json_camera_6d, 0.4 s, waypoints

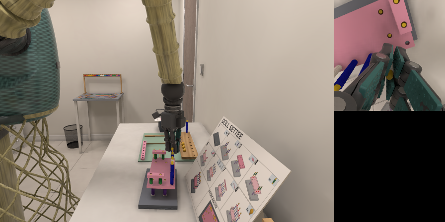R 22 143 848, 0 97 24, 63 -19 75, 4. Base. Camera 493, 0 -97 -25
{"arm": {"position": [0.022, 0.143, 0.848], "rotation": [-0.775, -0.156, 0.612, 0.631, -0.186, 0.753], "gripper": 0.004}, "base": [0.000, 0.000, 0.000]}

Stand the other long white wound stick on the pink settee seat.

{"arm": {"position": [0.021, 0.146, 0.848], "rotation": [-0.988, 0.037, -0.152, -0.156, -0.242, 0.958], "gripper": 0.001}, "base": [0.000, 0.000, 0.000]}
